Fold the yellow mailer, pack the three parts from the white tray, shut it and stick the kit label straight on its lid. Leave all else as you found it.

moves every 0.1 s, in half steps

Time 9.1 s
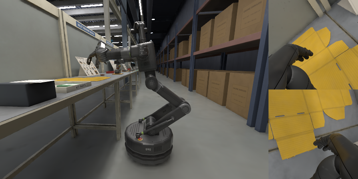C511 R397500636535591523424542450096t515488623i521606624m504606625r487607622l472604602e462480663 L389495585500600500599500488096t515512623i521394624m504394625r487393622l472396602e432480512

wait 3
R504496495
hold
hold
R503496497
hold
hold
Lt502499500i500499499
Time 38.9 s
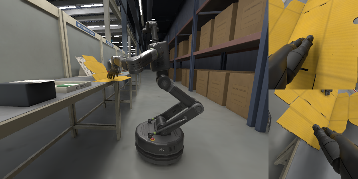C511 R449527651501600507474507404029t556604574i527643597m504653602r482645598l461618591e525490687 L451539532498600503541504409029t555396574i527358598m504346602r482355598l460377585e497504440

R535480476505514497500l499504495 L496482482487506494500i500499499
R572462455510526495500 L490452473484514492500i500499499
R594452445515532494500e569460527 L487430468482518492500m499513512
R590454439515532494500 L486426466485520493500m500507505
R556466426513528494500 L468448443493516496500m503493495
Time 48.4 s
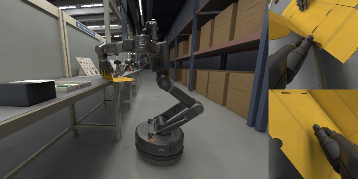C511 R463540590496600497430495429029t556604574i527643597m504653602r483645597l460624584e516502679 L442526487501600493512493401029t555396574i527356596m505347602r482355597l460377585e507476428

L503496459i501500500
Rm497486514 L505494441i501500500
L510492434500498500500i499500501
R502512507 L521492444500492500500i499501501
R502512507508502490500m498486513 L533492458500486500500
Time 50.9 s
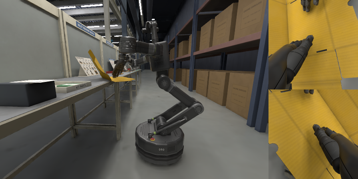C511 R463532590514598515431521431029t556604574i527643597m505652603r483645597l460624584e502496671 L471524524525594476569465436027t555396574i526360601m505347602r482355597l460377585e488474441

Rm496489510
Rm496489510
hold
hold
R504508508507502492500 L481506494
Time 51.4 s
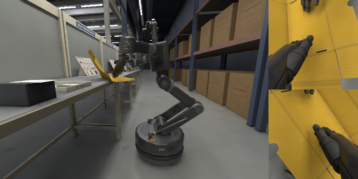C511 R463532590515598516431521431029t556604574i527643597m505652603r483645597l460624584e502496671 L471524524525594476569466436027t555396574i526360601m505347602r482355597l460377585e487474442

Rm496489510 L462516487
R504506508 L453518484500502500500
L454512485500504500500
Rm496490510 L458504488500506500500
L459500490500508500500
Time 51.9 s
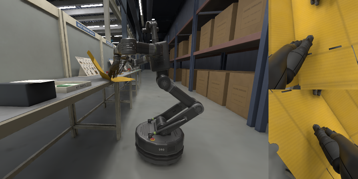C511 R463532590515597516431522431029t556604574i527643597m504653603r483645597l460624584e501495671 L459528520525594476566465434027t555396574i526360601m505347602r482355597l461377585e488476441

L460498495499510502500
L459498497499512502500
Rm498490510 L458500499500512500500
L458500499500512500500
L460500501500512500500
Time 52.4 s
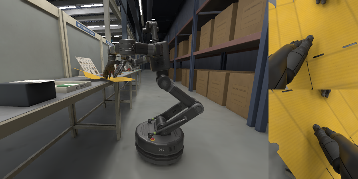C511 R463532590515597516431522431029t556604574i527643597m503653602r483645597l460624584e501495671 L449527519521594474559466427027t555396574i526360601m506347603r483355598l460377585e486477443

Rm499490510 L461498504500514500500m499499499r498500499e484494516
Rm499491510 L460500508500514500500m498499499r498500499
L459500509498512499500
L459500509498512499500m497499499r500499500
Rm499491509 L463498509500514500500
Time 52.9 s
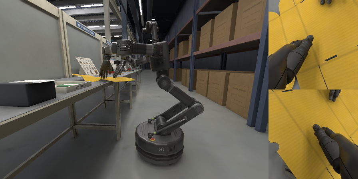C511 R463532591515598516431522431029t556604574i527643597m504653603r483645597l460624584e502495671 L439527520518594471550466420028t555396574i526360601m506346602r481355597l460377585e481477448

Rm499487512 L490492499501512503500m496500500r501500501
Rm499488511 L518484485501510503500
Rm499490509 L535478476501508503500r501500500
Rm499492508 L535476478504508501500m501500500
Rm499492507 L522484486
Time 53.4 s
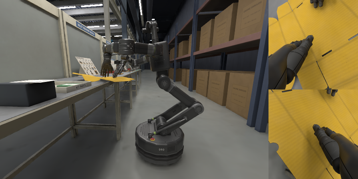C511 R463532591515598516431522431029t556604574i527643597m504653603r483645597l460624584e502495671 L442523517513595473542469415028t555396574i526360601m503346602r482355597l460377585e485476444

Rm499492507 L508492496500502500500m502500500
Lr500501500
R505508504504502493500 L501498503
Rm499490510
R505506504
hold
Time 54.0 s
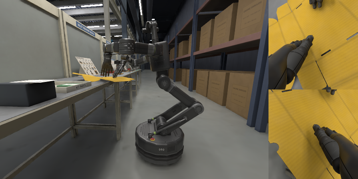C511 R463532591516597516431522432029t556604574i527643597m504653602r483645597l460624584e502495671 L443523516514595472542469415028t555396574i526360601m505346602r483356597l460377585e485476443

hold
L503498499
hold
hold
hold
R504478506m499491510 L529490478506514502500
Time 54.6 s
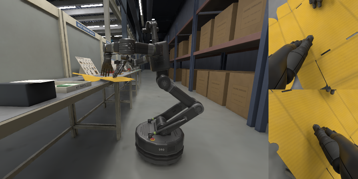C511 R463532591516597516431523432029t556604574i527643597m504653602r483645597l460624584e501495671 L443523516513595472541469414028t555396574i526360601m505346602r483355597l460377585e486476443

R502454507506500494500 L551482456509528505500
R484450518506494494500 L551480454506536506500
R463466528508486494500m501505495 L537486470500538506500
R449478540509484492500 L528492480496538507500
R446482541508482494500m501507493 L525494483496538507500
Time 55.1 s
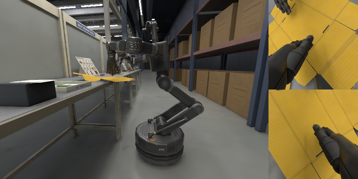C511 R455523597519595524439530427027t556604574i527643597m504649606r483645597l460624584e498490670 L453520507499596472513473405028t555396574i526360601m505346602r483355597l460377585e496476434

R446480541506482494500m500505495 L525494481496538507500
R449480538508482496500 L526492479496536507500e519492487
R449480540508482496500 L527492477494536506500e519490487
R449480540508482496500m500501498 L526492479494536506500
R449480540508482496500m500501498 L526492479494538506500
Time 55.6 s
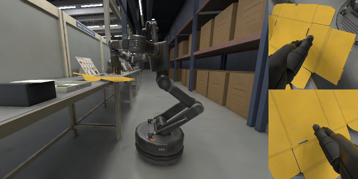C511 R443518607519593532451537421029t556604574i527643597m504654602r483645597l460624584e494486666 L458518502485594471487469406028t555396574i526360601m505346602r483355597l460377585e502475431

R447482539508482496500m500500499 L528494480496536507500
R444488540508484496500m500499500 L537498479496532505500
R439494543505488497500m500499501 L549504479496526505500
R430510546503492499500e477486469 L573514482497516503500
R423522548e474488464 L592524484
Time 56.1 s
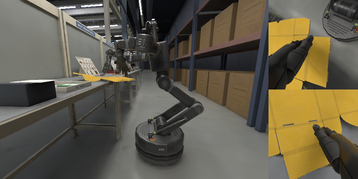C511 R425518619518591538463542417029t556604574i527643597m504653602r483645597l460624584e488481659 L471520496472592473464464414028t555396574i526360601m505346602r483355597l460377585e511475426

R432532540 L587532487
R447536531 L566536491
R472540516 L535538497
R492540504 L513538500
R502528501 L501526503
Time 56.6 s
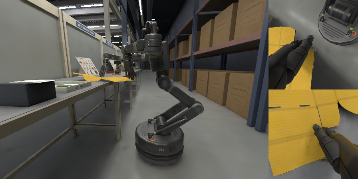C511 R415527623517591538463542417029t556604574i527643597m504654601r483645597l460624584e484483652 L482530495473592473464464414028t555396574i526360601m505346602r483355597l460377585e523476422

hold
hold
Rm500499502
hold
R509502497 L494498504
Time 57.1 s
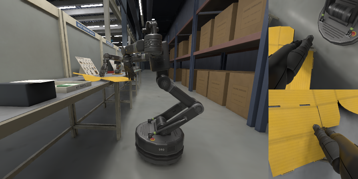C511 R415527624517591537462541417030t556604574i527643597m505654601r483645597l459624584e485484653 L482530495473592473464464414028t555396574i526360601m505346602r483355597l460377585e523476422

R521502494m499499501 L484498509
R530504498503504497500 L478498508500496500500
R536502506503510497500 L480496497501490503500
R540502518503516497500m504498503 L482496485500480506500
R544500525503520499500m504496505 L484496478500474506500
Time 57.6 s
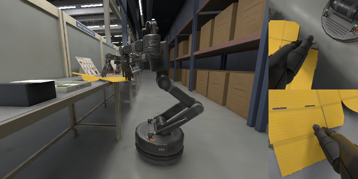C511 R423528625520591536456541420031t556604574i527643597m503657598r483645597l459624584e489486659 L477530493473592471474464411028t555396574i526360601m505346602r483355597l460377585e521476423

R549500529501524498500m503496505 L480498477502470507500
R551502530501528498500 L476498477502466507500m499500500
R554502529501530496500m502496504 L471498480500466506500m498500500
R555502525501530496500m502496505e542498544 L469498485501466504500
R556502521501530496500m501494506 L470498490501466503500
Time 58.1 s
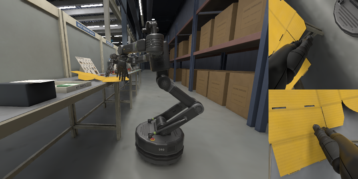C511 R434528630527591531439541432030t556604574i527643597m505656599r483645597l459624584e499487671 L471530488478591465499464407027t555396574i526360601m505347603r483355597l460377585e525476422

R559500520501530496500m501494507 L466498493499464502500
R556500515501528496500 L467498497500466500500m498499499
R549502510501524496500m500494506 L470498501501470498500
R535492510501518496500m500494506 L481488500501478498500
R515472511 L495468496
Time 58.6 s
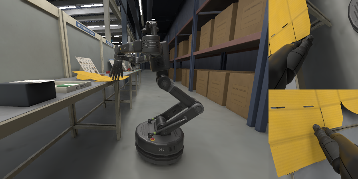C511 R446527634534591524426541447028t556604574i527643597m505651604r483645597l459624584e509487679 L463529487490591461525465410028t555396574i526360601m503347602r483355597l460377585e520477423

R492466516499502502500m500495505 L501458509500496500500m500500499
R473480523492494512500m499502499 L497462533499494496500m501500500e457490515
R461502533484490518500m499504496 L489474559499492491500
R453516539480488523500m499505495 L482478574499490489500m501500500
R451524540479488525500 L482482580500488487500
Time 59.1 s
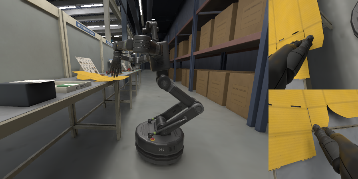C511 R436526641520597515425525438029t556604574i527643597m504653603r483645597l459624584e512487681 L461522499498592461529463412028t555396574i526360601m504347602r483355597l460377585e507475428

R451522540477488526500 L481482582500488487500
R451520538477488526500 L482482580499488489500
R451520538478488527500 L482482578499488489500e423486561
R451522538478486527500 L482482578499488489500
R451522538479486525500 L482482578500488487500
